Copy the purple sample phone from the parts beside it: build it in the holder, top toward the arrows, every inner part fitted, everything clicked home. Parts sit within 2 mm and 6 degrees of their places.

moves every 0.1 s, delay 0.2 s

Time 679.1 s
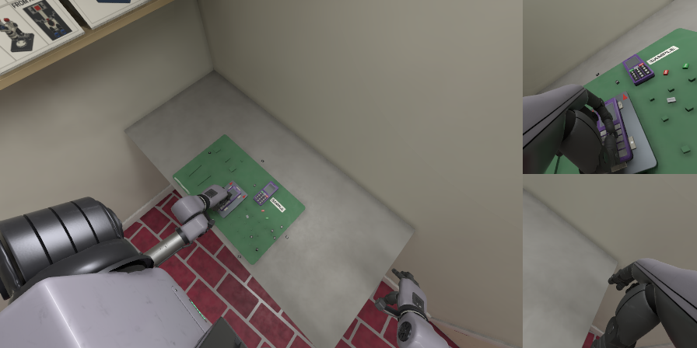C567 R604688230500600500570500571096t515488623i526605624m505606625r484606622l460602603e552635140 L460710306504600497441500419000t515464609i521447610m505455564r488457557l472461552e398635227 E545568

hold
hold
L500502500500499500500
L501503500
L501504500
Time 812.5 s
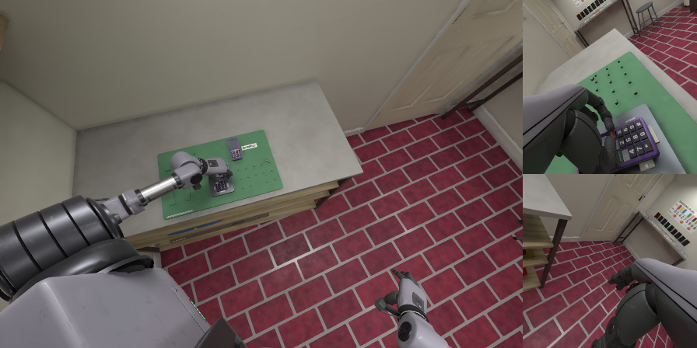C568 R605689225500600500571500571096t515488623i526605624m505606625r484606622l460602603e553636135 L459714331502600495409500459001t515465608i522444610m505456564r488458558l472461552e388633268 E545568

Lt501497499
Lt500499500i500501500
Lt500501500i500499500
hold
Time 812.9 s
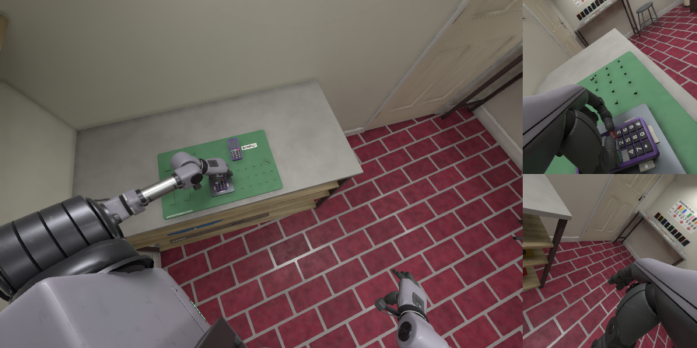C568 R605689225500600500571500571096t515488623i526605624m505606625r484606622l460602603e553636135 L459714331502600495409500459001t515466608i522444610m505456564r488458558l472461552e388633268 E545568

Lt500502500i500498500
Lt500502500
Lt500504500i500497500
Lt500504500i500497500
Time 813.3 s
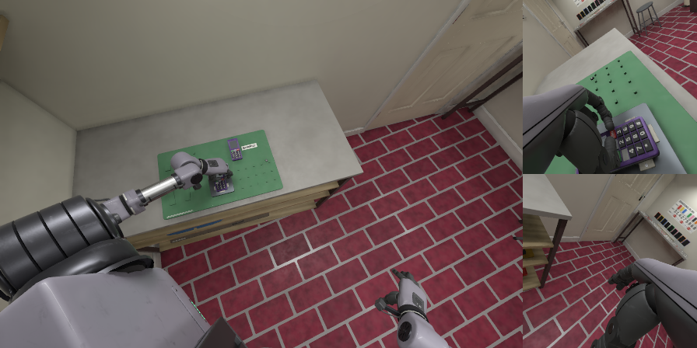C568 R605689225500600500571500571096t515488623i526605624m505606625r484606622l460602603e553636135 L458714331502600495409500459003t515467608i522442610m505456564r488458558l472461552e388633268 E545568

Lt500503500
Lt500501500
Lt500499500i500499500m500501504r500501503l500501503
L500496500m500500506r500501505l500501505
L502493500500499499500m500500506r500501506
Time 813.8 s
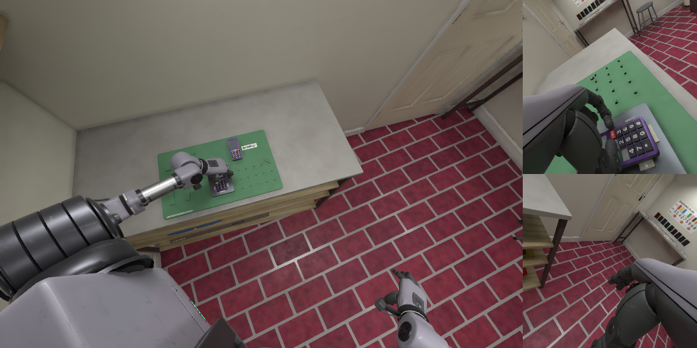C568 R605689225500600500571500571096t515488623i526605624m505606625r484606622l460602603e553636135 L458714331502600495409500459008t515470608i522439610m505456565r488458558l472461552e388633268 E545568

L507495502502499497500t500499500m500500505r500501505l500501504
L513498504503500495500m500501504l500501503
L511502503502500495500
L504505501r500500501
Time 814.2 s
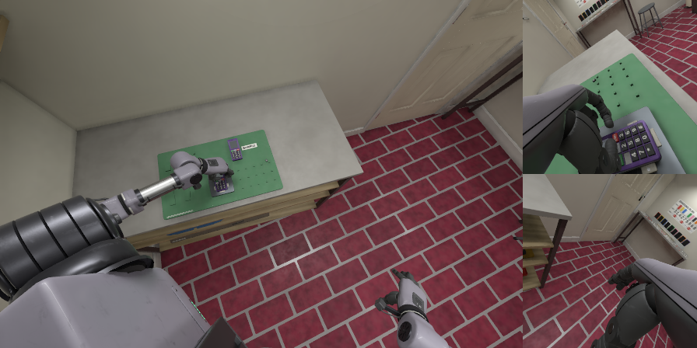C568 R605689225500600500571500571096t515488623i526605624m505606625r484606622l460602603e553636135 L460712332505600497409503458007t515469608i522439610m505456572r489460564l473462558e389633267 E545568

L499508500
L499508500
hold
Lt499501502
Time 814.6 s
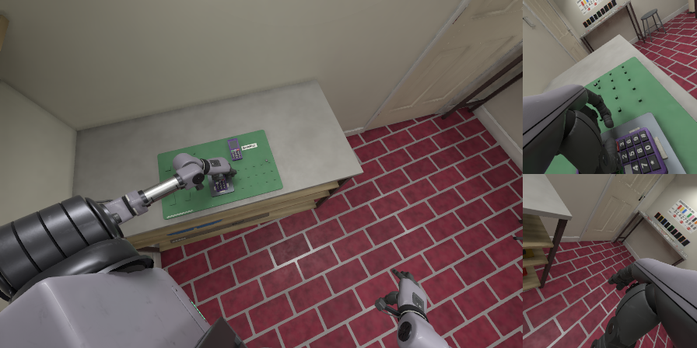C568 R605689225500600500571500571096t515488623i526605624m505606625r484606622l460602603e553636135 L462714332508600498409506458006t516468607i522439610m505457574r489460566l473463559e390634267 E545568

L501504500
Lt499501503
L501503499i500501500
L501499499t499500501i500502499
L502495500t500497500i500504498m500500499r500500499l500500499
L507486504t501494498i500507497m500500497r500500497l500500497
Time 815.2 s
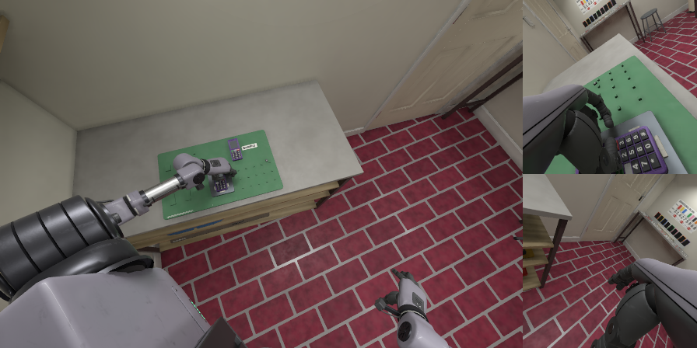C568 R605689225500600500571500571096t515488623i526605624m505606625r484606622l460602603e553636135 L462714333508600498409506458006t516469607i522439610m505457574r489460566l473463559e390634267 E545568

L515479509500499501500t500499501i500499501m500500501r500500501l500500501
L527480515500498501500r500500501
L540484521499497501500r500500502l500500502
L548489525499496501500
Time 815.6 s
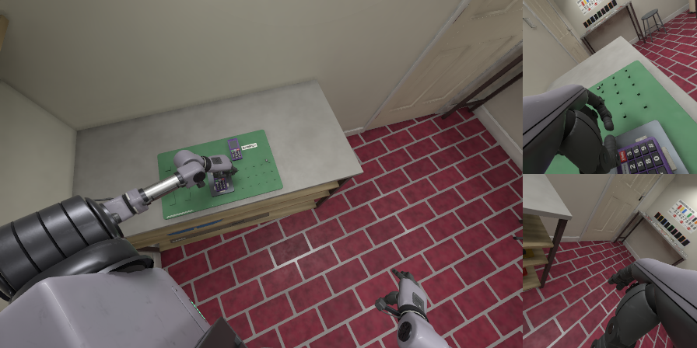C568 R605689225500600500571500571096t515488623i526605624m505606625r484606622l460602603e553636135 L467708335507600498410505457000t516465608i522443609m505457573r489460565l473463558e393636269 E545568

L551494528499496502500
L551499528499496502500
L551503528500496502500
L545507524500496502500
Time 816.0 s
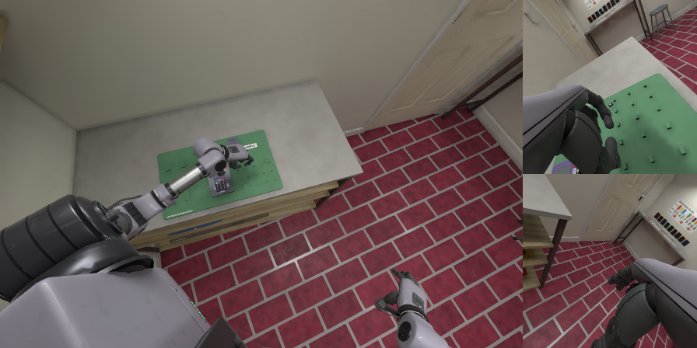C568 R605689225500600500571500571096t515488623i526605624m505606625r484606622l460602603e553636135 L487705346505600496412503452004t516467609i522440610m505457575r489460566l473463560e418646274 E545568

L537510519500497502500
L526514514500498501500
L516517509
L506514504
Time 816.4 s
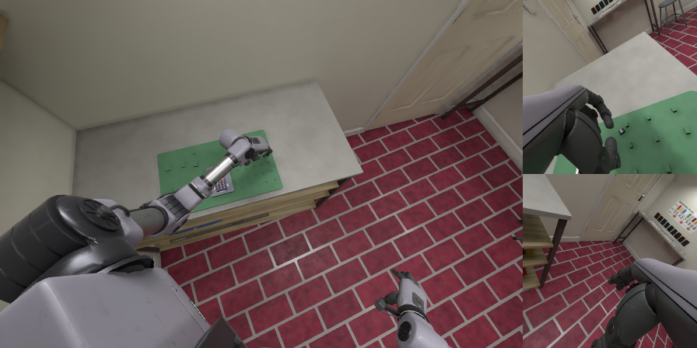C568 R605689225500600500571500571096t515488623i526605624m505606625r484606622l460602603e552636135 L505708355503600495415500448004t516467609i522440610m505457575r489460566l473463560e440648280 E545568

L502508501
L500502500501499500500
hold
hold
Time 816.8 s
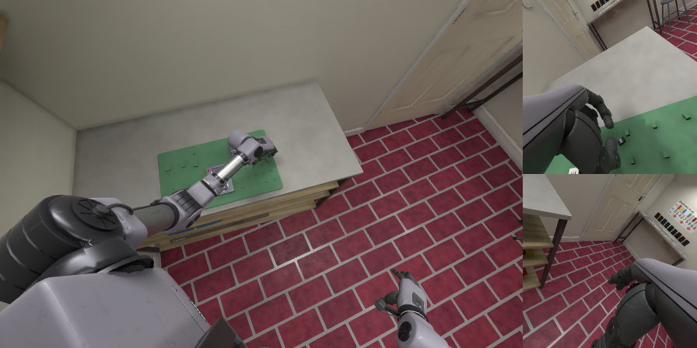C568 R605689225500600500571500571096t515488623i526605624m505606625r484606622l460602603e553636135 L508713357503600495415500447004t516467609i522440610m505457575r489460566l473463560e444647280 E545568

hold
L500509500
L499517500
L500517500
